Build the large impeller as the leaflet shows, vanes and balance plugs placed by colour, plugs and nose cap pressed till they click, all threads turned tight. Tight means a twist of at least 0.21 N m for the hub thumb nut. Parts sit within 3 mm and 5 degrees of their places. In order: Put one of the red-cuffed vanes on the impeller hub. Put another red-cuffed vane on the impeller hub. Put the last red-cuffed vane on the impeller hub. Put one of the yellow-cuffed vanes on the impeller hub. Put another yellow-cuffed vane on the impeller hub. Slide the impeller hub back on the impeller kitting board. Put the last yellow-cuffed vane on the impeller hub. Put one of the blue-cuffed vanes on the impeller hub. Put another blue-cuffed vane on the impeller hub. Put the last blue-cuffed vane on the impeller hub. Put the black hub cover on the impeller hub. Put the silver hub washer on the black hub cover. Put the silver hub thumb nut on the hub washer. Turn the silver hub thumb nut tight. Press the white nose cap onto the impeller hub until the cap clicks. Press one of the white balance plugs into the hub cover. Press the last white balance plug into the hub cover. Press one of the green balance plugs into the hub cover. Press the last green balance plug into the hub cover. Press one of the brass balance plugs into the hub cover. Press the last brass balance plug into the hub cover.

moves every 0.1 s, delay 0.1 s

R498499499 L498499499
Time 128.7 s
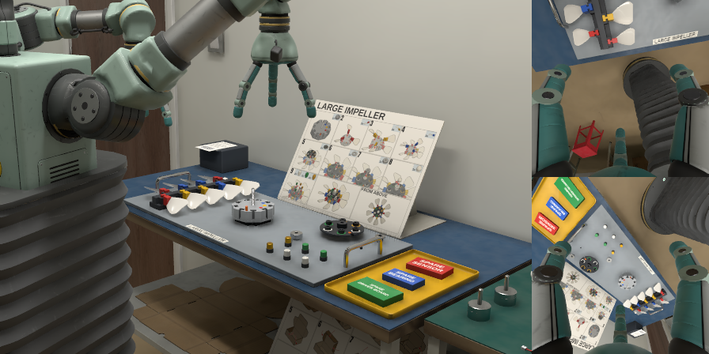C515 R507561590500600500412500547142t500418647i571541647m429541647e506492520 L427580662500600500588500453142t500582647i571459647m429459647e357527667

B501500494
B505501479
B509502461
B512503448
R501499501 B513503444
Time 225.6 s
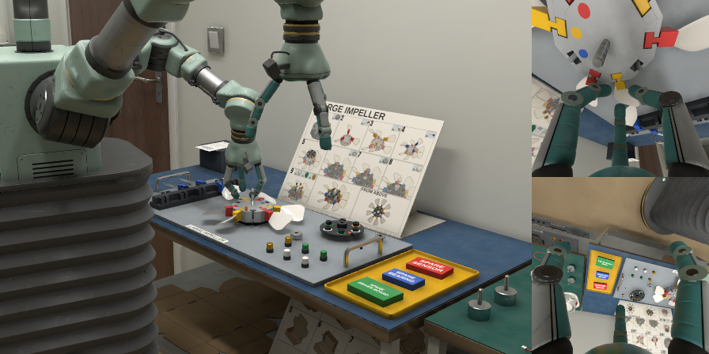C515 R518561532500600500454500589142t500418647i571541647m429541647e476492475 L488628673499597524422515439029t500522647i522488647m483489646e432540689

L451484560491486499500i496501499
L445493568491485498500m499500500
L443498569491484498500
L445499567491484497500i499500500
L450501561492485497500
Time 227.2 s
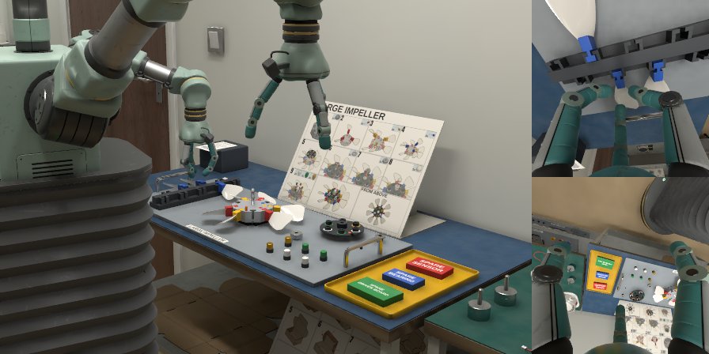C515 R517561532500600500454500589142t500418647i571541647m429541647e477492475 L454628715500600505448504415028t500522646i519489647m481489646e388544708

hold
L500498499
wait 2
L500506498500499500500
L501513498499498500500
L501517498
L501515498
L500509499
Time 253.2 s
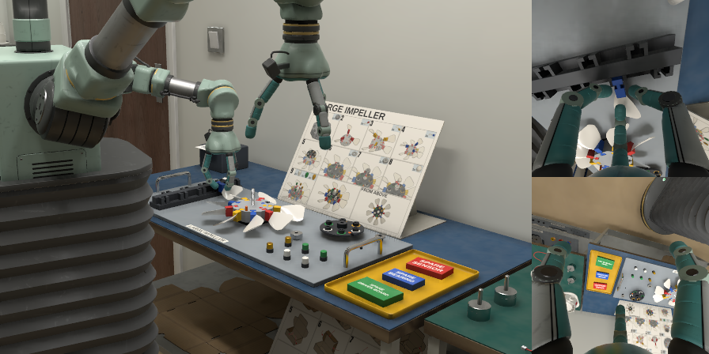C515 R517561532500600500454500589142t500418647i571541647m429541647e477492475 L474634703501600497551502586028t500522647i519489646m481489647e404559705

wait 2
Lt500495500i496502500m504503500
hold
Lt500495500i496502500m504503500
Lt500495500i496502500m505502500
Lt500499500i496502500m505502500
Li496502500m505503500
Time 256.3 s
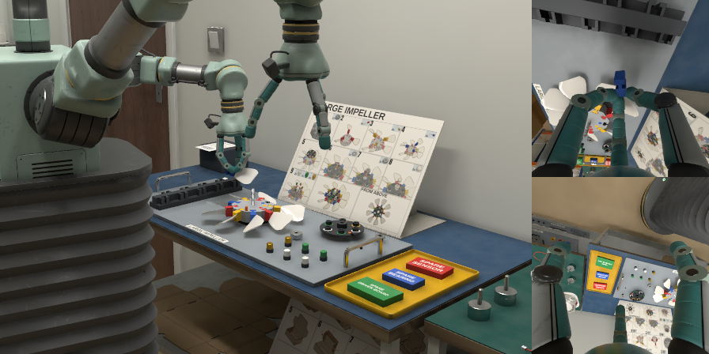C515 R517561532500600500454500589142t500418647i571541647m429541647e477492475 L485619690508600494509505599006t500517646i510494645m498496644e409555703

L551498440497439491500
L548500443498443490500
L542502449499449491500
L533508460500460493500t500483491i486514489m506511494
L522514472500472495500
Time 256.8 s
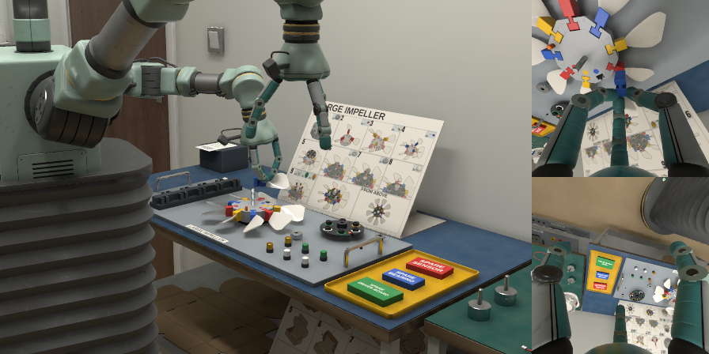C515 R518561532500600500454500589142t500418647i571541647m429541647e476492475 L506620668522598504435511576006t500517646i510494645m498496645e428563692

L512516485500484497500
L505515494500492498500
L501509499m505510495
hold
hold
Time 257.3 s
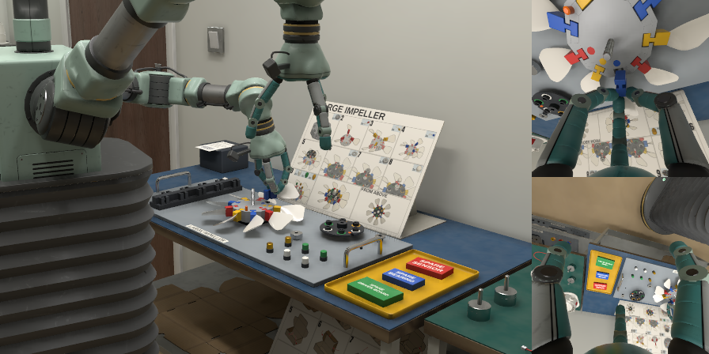C515 R517561532500600500454500589142t500418647i571541647m429541647e476492475 L510625664523597507425513565006t500517646i510494645m498496645e432567689

hold
Lm504510495
hold
Li486514489m503510496
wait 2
L498499501t501482490
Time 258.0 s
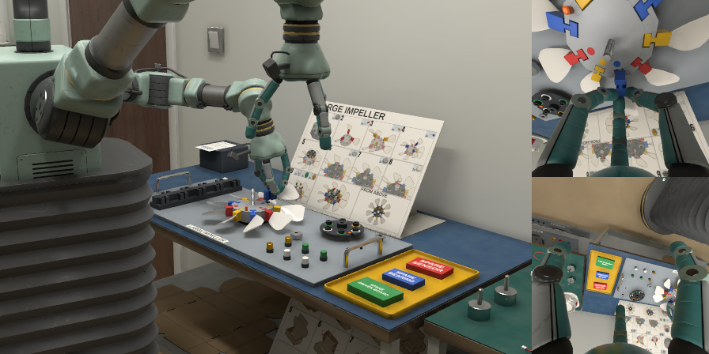C515 R517561532500600500454500589142t500418647i571541647m429541647e476492475 L510625664523597507426513565006t500517646i510494645m498496645e432567689

hold
hold
hold
L499499501498497500500
L500500501496493499500t501482490i487515489m502510496
L500501502496492499500
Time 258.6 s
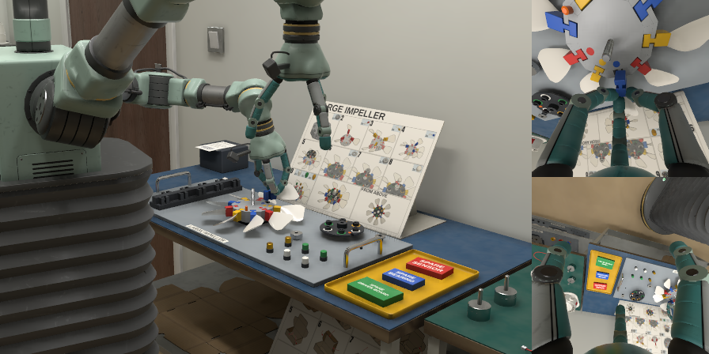C515 R517561532500600500454500589142t500418647i571541647m429541647e476492475 L510625664523597507425513564006t500517646i510494645m498496645e431567689

L500501501496493499500
hold
hold
hold
L499499500500499500500
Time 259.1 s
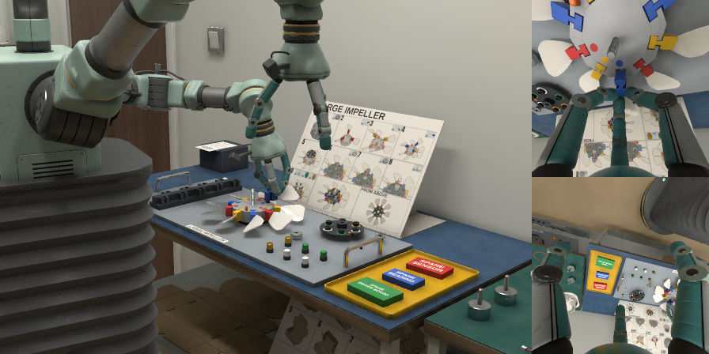C515 R517561532500600500454500589142t500418647i571541647m429541647e476492475 L510626664524597505420517558006t500517646i510494645m498497645e431569689

Lt501481490i487516489m502509497
hold
hold
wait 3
L499499500499499499500
L499500501498499498500
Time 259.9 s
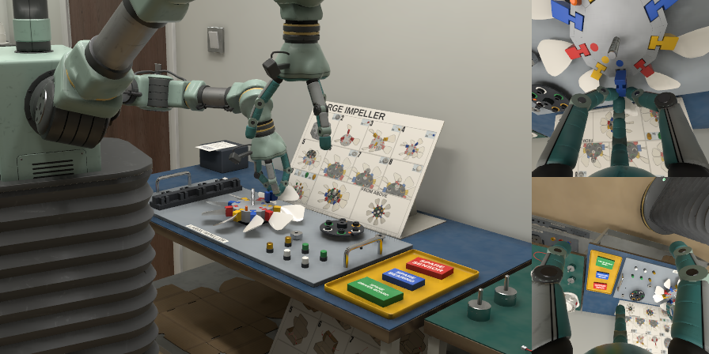C515 R517561532500600500454500589142t500418647i571541647m429541647e476492475 L510626664524597505420516558006t500517646i511495645m498496645e431569689

L498502501
L498504501499499498500
L498506500
L499509500
L499511500
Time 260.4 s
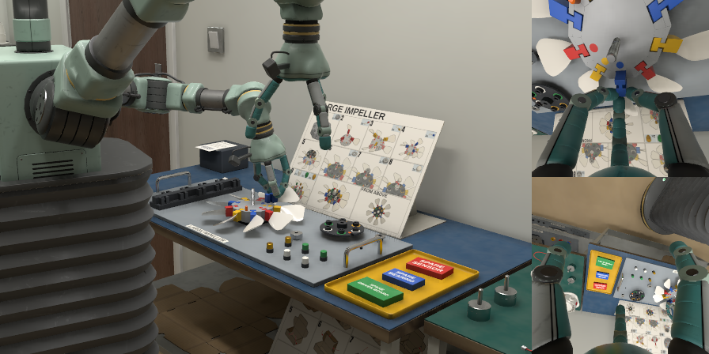C515 R517561532500600500454500589142t500418647i571541647m429541647e476492475 L510628664525597504419519556006t500517646i511495645m498497645e430570689

L499512500
L499510500
L499508500
Lt501482490i486516488
hold
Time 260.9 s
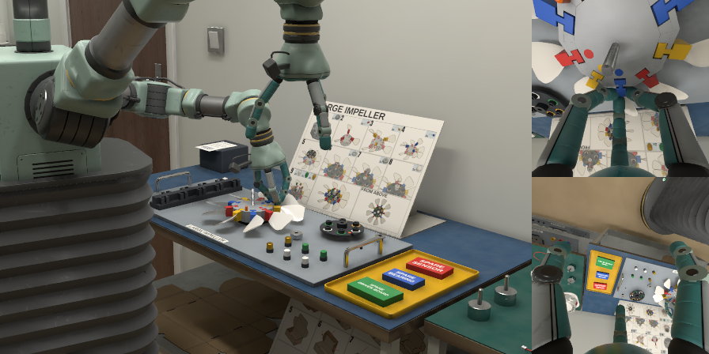C515 R518561532500600500454500589142t500418647i571541647m429541647e476492475 L510632664526597504419519556006t500517646i511495645m498497645e430573689

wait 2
L499500500t501486493i488510492m502505498
Lt500495498i496504497m501502499
Lt500501500i501500500m499500500
Lt500502500i502500500m498499500
Lt500503500i503499500m497498500
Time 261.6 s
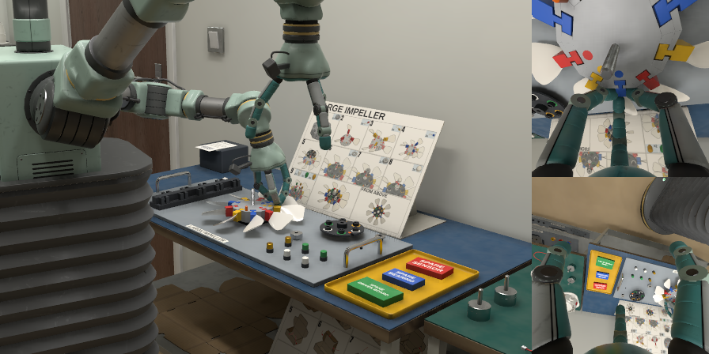C515 R517561532500600500454500589142t500418647i571541647m429541647e476492475 L510633664526597504419519556008t500518646i511493646m498496645e430574688

L499497501t500504500i503499500m496498500
L499489501t500507500i507496500m486493501
L499479501500500501500t500504500m486494501
L500466500499500503500t500501500i505497501
L500457500499500507500t500498500m494498501
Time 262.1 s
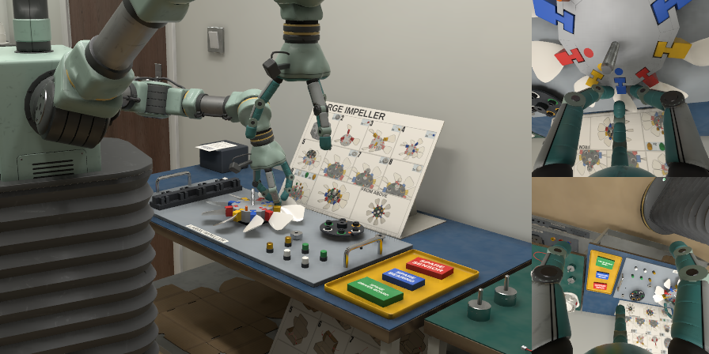C515 R518561532500600500454500589142t500418647i571541647m429541647e476492475 L511631665525597504419519556025t500525646i518490646m486491645e430573689

L501455500498500513500
L501458500498500518500
L500467500497500518500
L500475500498500516500
L499485500
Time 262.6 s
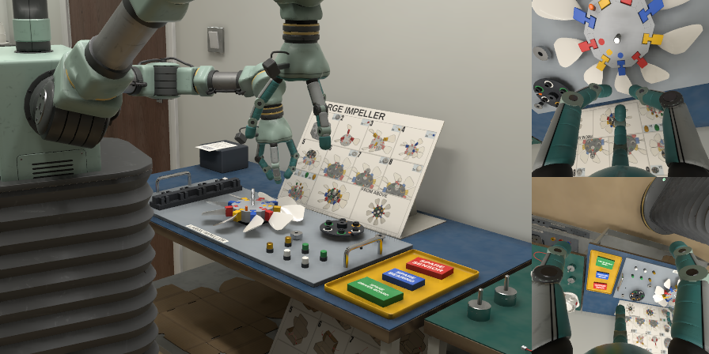C515 R517561532500600500454500589142t500418647i571541647m429541647e476492475 L511616665509600501417507556029t500523646i520489647m481489646e438559685

hold
L498496500500500502500
hold
hold
hold
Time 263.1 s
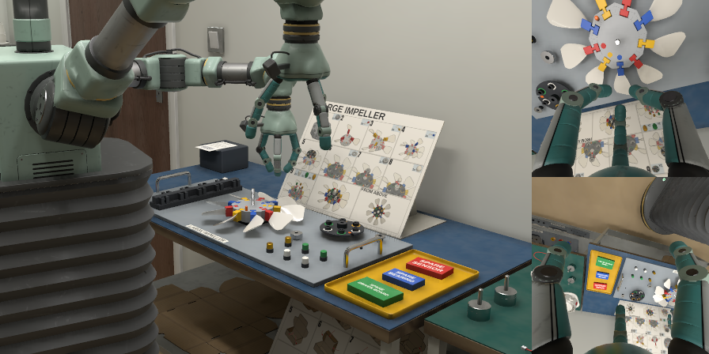C515 R517561532500600500454500589142t500418647i571541647m429541647e476492475 L511612665500600500417500556029t500523646i520489647m481489646e442555681

B500499500
B504493497
B511482493
B518468488
B524457484
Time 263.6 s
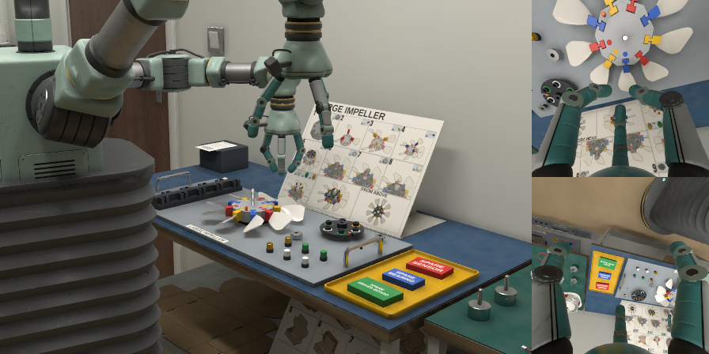C515 R520560529501600500456501590142t500418647i571541647m429541647e479492472 L515612661501600500418501557029t500523646i520489647m481489646e446555679

B528449481
B530446480
B529447481
B526452482
B521461485
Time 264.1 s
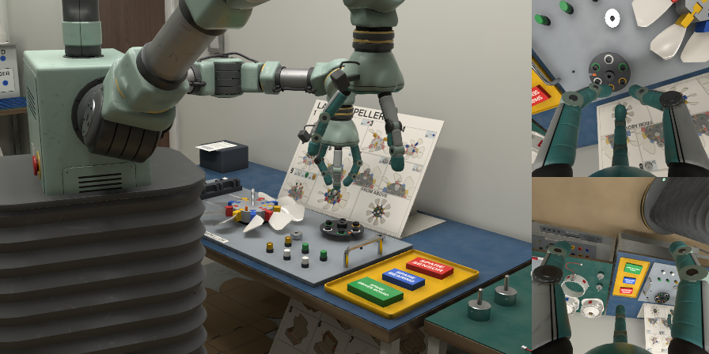C515 R544562501499600501462499592142t500418647i571541647m429541647e496492450 L548613634500600501422499562029t500523646i520489647m481489646e476555659

B514473490
B507487495
hold
hold
hold
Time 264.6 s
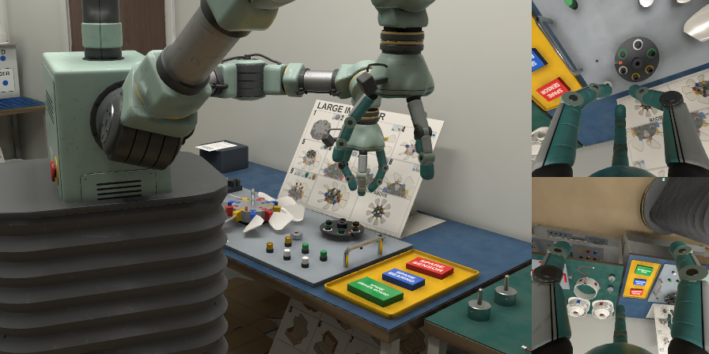C515 R550561492500600500464500593142t500418647i571541647m429541647e503492439 L557612625500600500423500564029t500523646i520489647m481489646e490555649

L501500498
hold
hold
hold
hold
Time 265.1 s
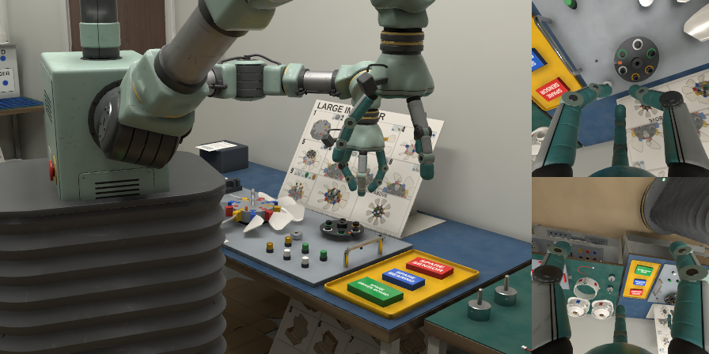C515 R551561492500600500464500593142t500418647i571541647m429541647e503492439 L558612624500600501423500564029t500523646i520489647m481489646e490555648

hold
hold
hold
hold
L491502506500511500500t500501500i501499500m499499500
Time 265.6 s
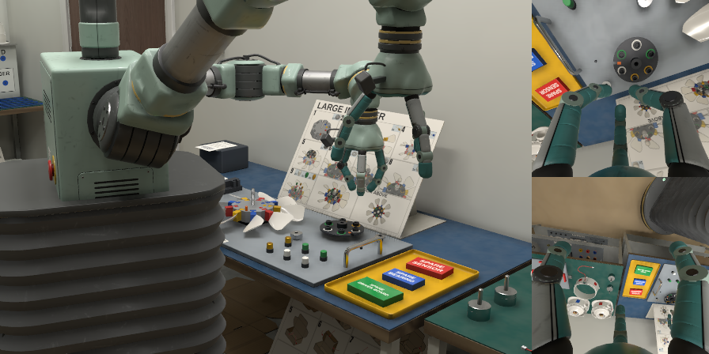C515 R550561492500600500464500593142t500418647i571541647m429541647e503492439 L557612625500600500423500564029t500523646i520489647m481489646e490555648

L483507512500522500500
L474518519500534500500
L470529522499540500500
L475537518499533500500
L483538512499522500500
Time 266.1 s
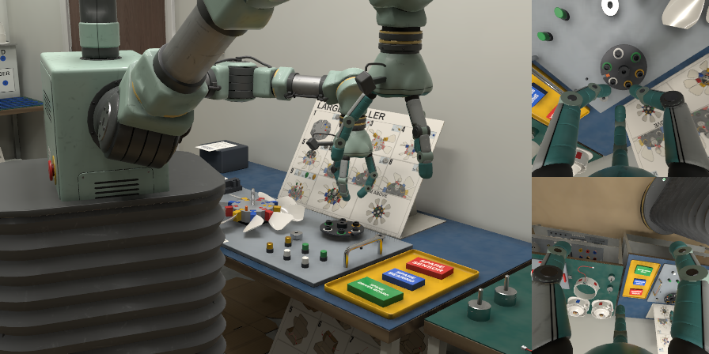C515 R550561492500600500464500593142t500418647i571541647m429541647e503492439 L550618630500600500449500586032t500524646i521488647m480488646e485556654

L491531505500511500500
L496522502
L498512500
hold
L498501500500500500500
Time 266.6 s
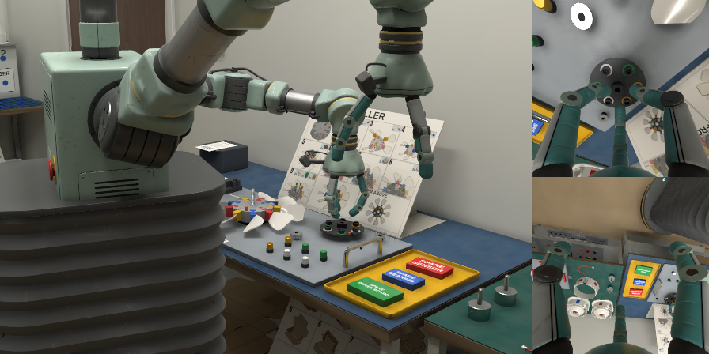C515 R550561492500600500464500593142t500418647i571541647m429541647e503492439 L548629632500600500462500593032t500524646i521488647m480488646e482563657

hold
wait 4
L500506497500501500500
L500512495
L500517494
L499516497
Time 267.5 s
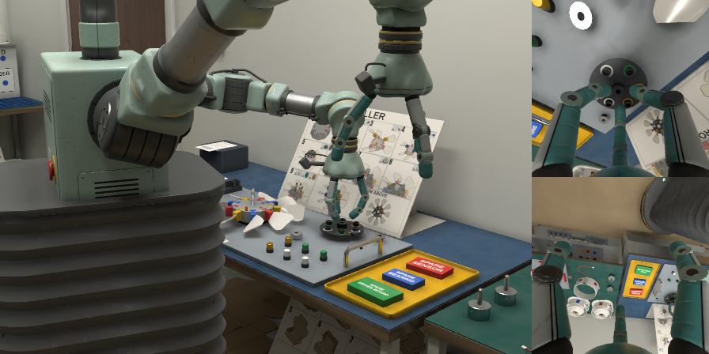C515 R550561492500600500464500593142t500418647i571541647m429541647e503492439 L548631631500600500463500593032t500524646i521488647m480488646e482564657

L499511499
hold
hold
hold
hold
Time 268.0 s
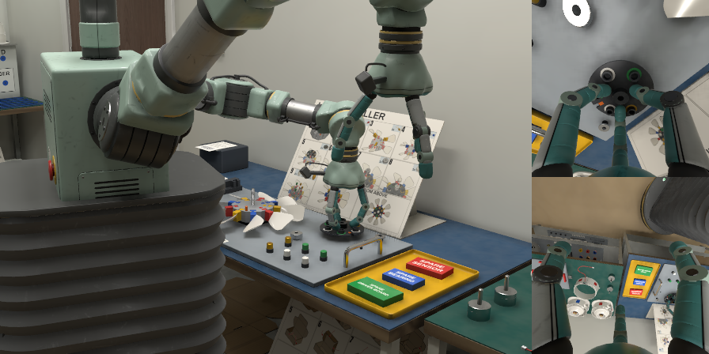C515 R550561492500600500464500593142t500418647i571541647m429541647e503492439 L548635630500600500463500593032t500524646i521488647m480488646e482567656

Lt500495500i495503500m504502500
hold
Lt500495500m504502500
Lt500495500i495503500m504503500
Lt500495500i495503500m504503500
Lt500499499i498501499m501501499
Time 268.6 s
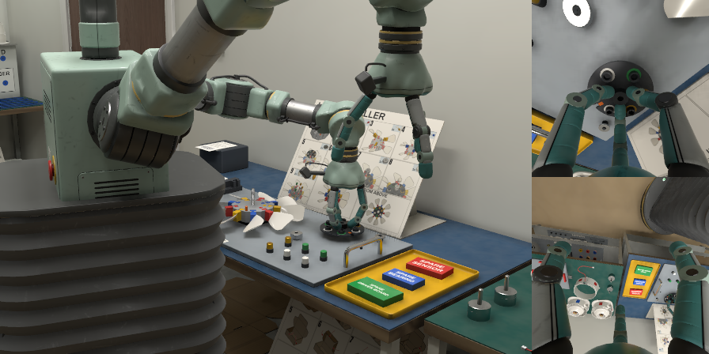C515 R550561492500600500464500593142t500418647i571541647m429541647e503492439 L548635630500600500463500593021t500518647i516491647m484490647e482567656

Lt500493496i491505495m508505495
Lt500487493i484509490m516509490
Lt500484492i480512487m520511488
Li481511488
hold
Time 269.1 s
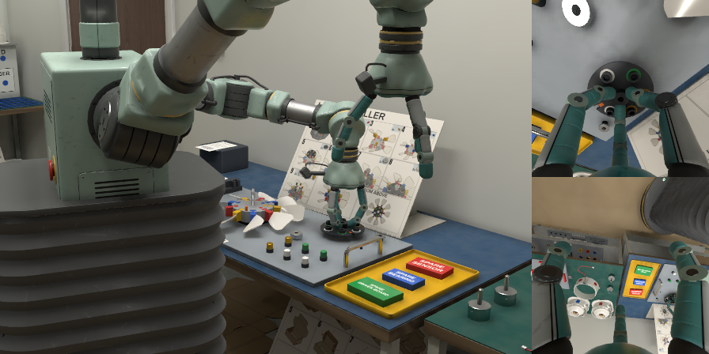C515 R550561492500600500464500593142t500418647i571541647m429541647e503492439 L548635630500600500463500593018t500517646i514492646m485491646e482567656

Lt500487493i485509491m515510491
Lt500489495i488507493m512508493
hold
hold
L499489500
L498478500
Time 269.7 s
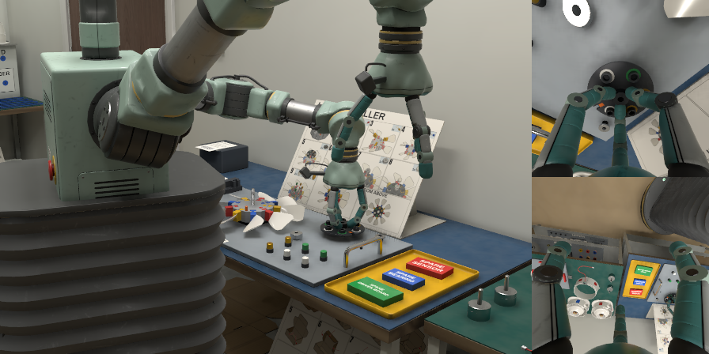C515 R550561492500600500464500593142t500418647i571541647m429541647e503492439 L548635630500600500463500593018t500517646i514492646m485491646e482567656

L497466501500501500500
L495458502500502500500
L490452505500504500500
L482450508500507500500
L467454515500512500500
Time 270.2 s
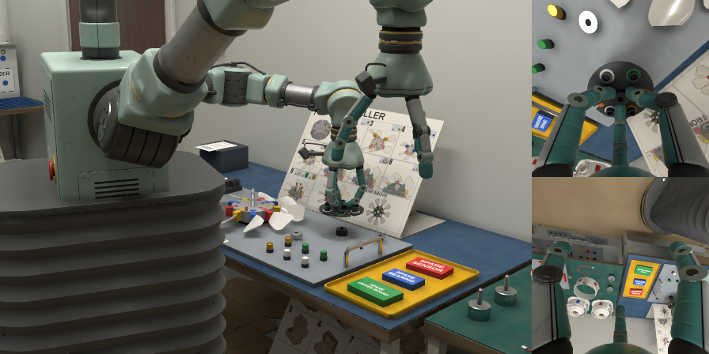C515 R550561492500600500464500593142t500418647i571541647m429541647e503492439 L546622631500600500465500594018t500517646i514492646m485491646e481560658

L451463522500518500500
L436476529500523500500
L426487533500527500500
R498498501 L422494535500529500500t500488494i486509492m515510492
L421498535499530501500t500486493i484510490m517511490
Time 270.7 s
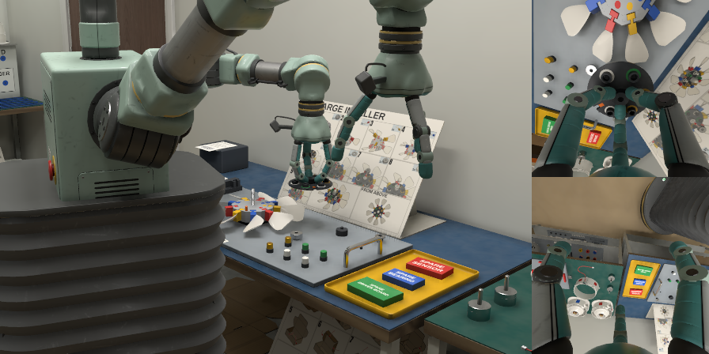C515 R550561492500600500464500593142t500418647i571541647m429541647e503492439 L526611641501600501491500600018t500517646i514492646m485491646e465551671

L424500533499529501500t500484492i482511489m518512489
L431502530500526501500
L445508523500521501500
L460513517500515501500i483511490
L476516509500509501500
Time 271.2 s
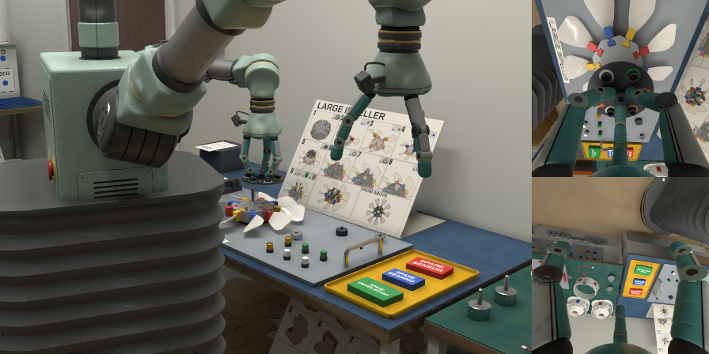C515 R550561493500600500464500593142t500418647i571541647m429541647e504492440 L499612652500600500526500596017t500517646i513492646m485491646e437549682

L488515504
L495511501
hold
hold
hold
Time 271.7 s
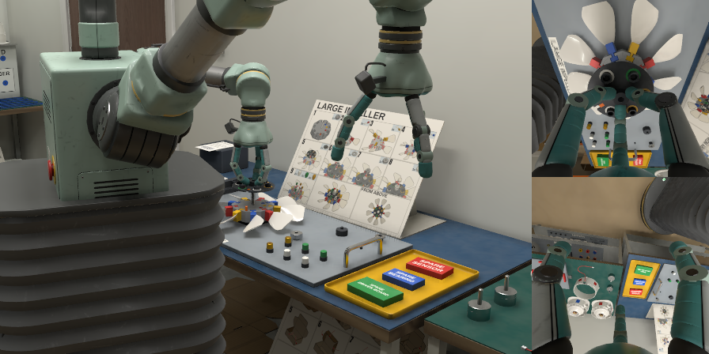C515 R550561493500600500464500593142t500418647i571541647m429541647e504492440 L495617654500600500532500595017t500517646i513492646m485491646e431552683

hold
hold
hold
L500498499
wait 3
L499499499
hold
hold
L498499502501502499500
L497500505501504499500
L497500505501504499500
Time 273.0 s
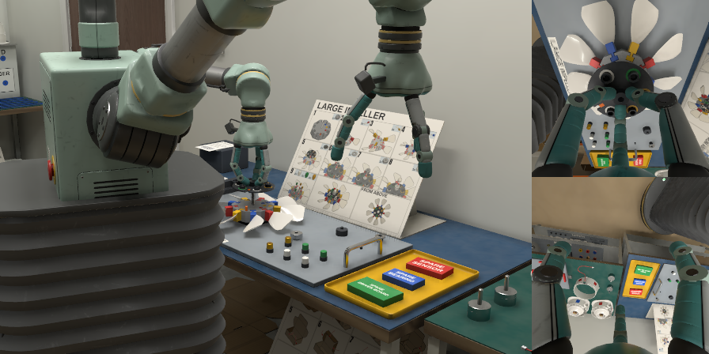C515 R550561492500600500464500593142t500418647i571541647m429541647e504492440 L495617654500600500533500595017t500517646i513492646m485491646e431552683

hold
L499502501
L499506500
L499514500
L499520499
